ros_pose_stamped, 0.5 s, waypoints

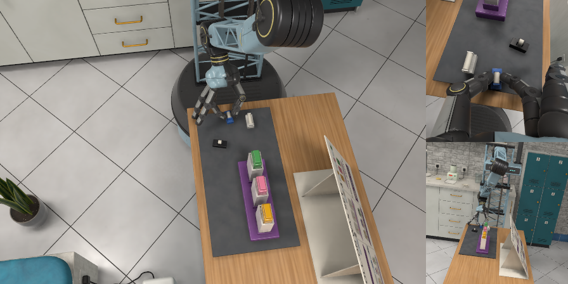R 444 -68 39, 63 10 -77, 16 -99 0, 11, tips 0 -19 176, 30 111 168, 0 15 178, -30 116 164. Camera 1148 -178 1229, -45 3 -89, 9 100 -1
pose: {position: {x: 0.4438, y: -0.0680, z: 0.0387}, orientation: {x: -0.938, y: -0.073, z: -0.337, w: 0.026}}
gripper: {position: 0.0105}
thumb: {thumb_x: 0.0000, thumb_y: -0.0186, thumb_z: 0.1760}
index: {index_x: 0.0303, index_y: 0.1115, index_z: 0.1678}
middle: {middle_x: 0.0000, middle_y: 0.0152, middle_z: 0.1779}
ring: {ring_x: -0.0303, ring_y: 0.1155, ring_z: 0.1642}

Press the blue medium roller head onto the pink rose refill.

pose: {position: {x: 0.4745, y: -0.0617, z: 0.0980}, orientation: {x: -0.939, y: -0.069, z: -0.337, w: 0.025}}
gripper: {position: 0.0000}
thumb: {thumb_x: 0.0000, thumb_y: -0.0148, thumb_z: 0.1740}
index: {index_x: 0.0303, index_y: 0.1141, index_z: 0.1653}
middle: {middle_x: 0.0000, middle_y: 0.0093, middle_z: 0.1759}
ring: {ring_x: -0.0303, ring_y: 0.1071, ring_z: 0.1701}
